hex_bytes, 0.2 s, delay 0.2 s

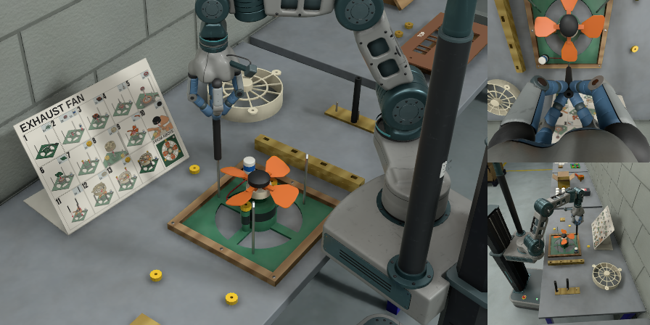R -66 960 1387, 0 100 0, -99 0 -14, 10, tips 0 -15 156, 15 0 157, 0 14 157, -14 0 157. Base. Camera 2024, 0 63 78, 100 0 0

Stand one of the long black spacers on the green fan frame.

8097F9A01800800800FFF800800800800800800800800800800800800800800800
